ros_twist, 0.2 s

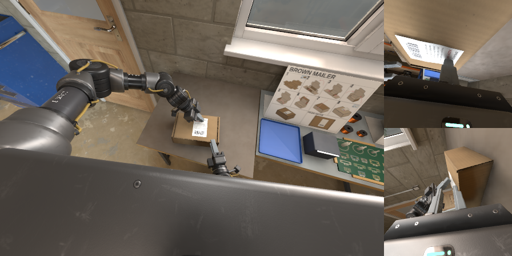R 360 -62 112, 95 26 -16, -16 -4 -99, 24. L 499 5 96, 0 -58 -82, 100 0 0, 0. Base. Camera 113 8 725, 46 6 -88, 13 -99 0

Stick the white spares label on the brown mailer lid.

right_twist: {linear: {x: -0.036, y: -0.194, z: 0.055}, angular: {x: 0.00, y: -0.02, z: -0.03}}
right_gripper: {position: 0.050}
left_twist: {linear: {x: -0.088, y: 0.003, z: 0.025}, angular: {x: 0.00, y: 0.00, z: 0.00}}
left_gripper: {position: 0.000}
cmd_vel: {linear: {x: 0.000, y: 0.000}, angular: {z: 0.00}}
